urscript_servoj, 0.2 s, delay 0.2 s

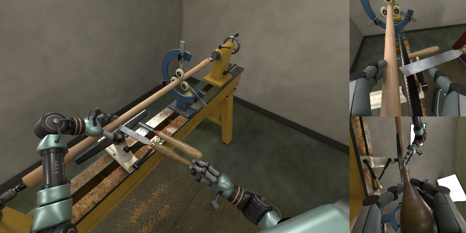R joints -40 22 116 -37 39 53, 370 -165 1116, 75 64 14, -9 -11 99, 12, tips 0 -15 143, 12 12 144, -12 16 146. L joints 28 0 88 -133 89 -151, 618 71 1141, 31 -72 -62, -93 -35 -7, 91, tips 0 54 145, 12 -51 147, -12 -57 146. Torso joints 896. Base. Head -17 46. Camera 129 -24 1659, 66 -21 -72, -29 -96 0
servoj([-0.7038, 0.3817, 2.0199, -0.6480, 0.6766, 0.9337]) # right
rq_move(231) # right
set_thumb([0.000, -0.015, 0.143]) # right
set_index([0.012, 0.012, 0.144]) # right
set_middle([-0.012, 0.016, 0.146]) # right
servoj([0.4850, 0.0068, 1.5369, -2.3283, 1.5555, -2.6291]) # left
rq_move(71) # left
set_thumb([0.000, 0.054, 0.145]) # left
set_index([0.012, -0.051, 0.147]) # left
set_middle([-0.012, -0.057, 0.146]) # left
set_torso([0.896])
set_base([0.000, 0.000, 0.0000])
set_head([-0.2989, 0.8006])

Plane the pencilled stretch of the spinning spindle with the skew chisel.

servoj([-0.7050, 0.3837, 2.0215, -0.6438, 0.6764, 0.9313]) # right
rq_move(254) # right
set_thumb([0.000, 0.006, 0.133]) # right
set_index([0.012, -0.002, 0.138]) # right
set_middle([-0.012, -0.003, 0.138]) # right
servoj([0.4844, 0.0041, 1.5223, -2.3256, 1.5670, -2.6184]) # left
rq_move(100) # left
set_index([0.012, -0.052, 0.147]) # left
set_middle([-0.012, -0.034, 0.147]) # left
set_base([0.000, 0.000, -0.0003])
